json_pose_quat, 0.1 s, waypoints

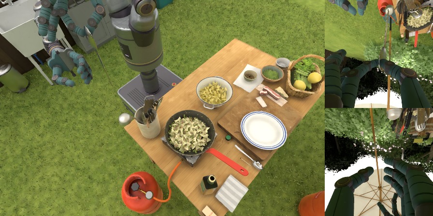R 617 380 472, 7 100 0, -100 7 0, 35, tips 0 -33 232, 37 30 235, 0 30 235, -37 30 235. L 500 477 713, 47 60 -65, -86 49 -17, 0, tips 0 15 229, 37 -124 232, 0 -9 231, -37 -125 232. Camera 667 1140 1091, -30 -46 -84, -73 67 -10
{"right": {"position": [0.617, 0.380, 0.472], "rotation": [0.516, -0.483, 0.517, 0.483], "gripper": 0.035, "thumb": [0.000, -0.033, 0.232], "index": [0.037, 0.030, 0.235], "middle": [0.000, 0.030, 0.235], "ring": [-0.037, 0.030, 0.235]}, "left": {"position": [0.500, 0.477, 0.713], "rotation": [0.394, -0.488, 0.767, 0.138], "gripper": 0.000, "thumb": [0.000, 0.015, 0.229], "index": [0.037, -0.124, 0.232], "middle": [0.000, -0.009, 0.231], "ring": [-0.037, -0.125, 0.232]}}

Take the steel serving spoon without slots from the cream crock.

{"right": {"position": [0.616, 0.380, 0.472], "rotation": [0.514, -0.484, 0.518, 0.484], "gripper": 0.036, "index": [0.037, 0.031, 0.234], "middle": [0.000, 0.031, 0.234], "ring": [-0.037, 0.031, 0.234]}, "left": {"position": [0.500, 0.478, 0.714], "rotation": [0.391, -0.493, 0.764, 0.145], "thumb": [0.000, -0.006, 0.219], "middle": [0.000, 0.024, 0.214]}}
